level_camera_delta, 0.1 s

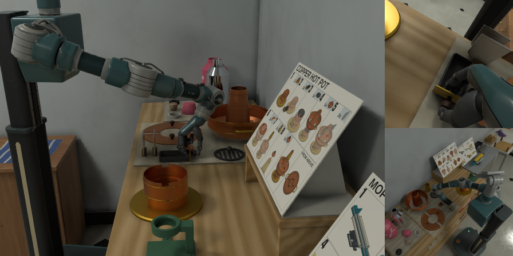R -8 592 1360, 15 96 -22, -99 14 -5, 24, tips 15 27 124, 24 66 125, 6 66 125, -10 40 65, -22 39 59. Base. Camera 623, 0 34 94, 100 1 0

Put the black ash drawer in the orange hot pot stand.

R500498501500500500483t503528489i498487495m500487494r500500498l501500498 B500500500
